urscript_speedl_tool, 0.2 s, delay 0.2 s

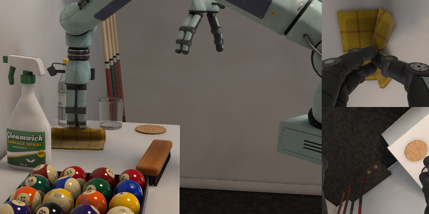R 141 137 1541, 0 100 0, -74 0 -68, 152, tips 0 -92 177, 15 90 178, -15 90 178. L -221 339 1277, 0 100 0, -5 0 100, 0, tips 0 7 177, 15 -7 177, -15 -9 178. Camera 403, 1 22 98, 100 -4 0

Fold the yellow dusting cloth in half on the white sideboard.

speedl(in_tool([0.000, -0.001, 0.000, 0.00, 0.00, 0.00]), a=5) # right
rq_move(0) # right
set_thumb([0.000, 0.000, 0.000]) # right
set_index([0.000, 0.000, 0.000]) # right
set_middle([0.000, 0.000, 0.000]) # right
speedl(in_tool([-0.002, -0.024, 0.038, 0.00, 0.00, 0.00]), a=5) # left
rq_move(255) # left
set_thumb([0.000, 0.000, 0.000]) # left
set_index([0.000, 0.000, 0.000]) # left
set_middle([0.000, 0.000, 0.000]) # left
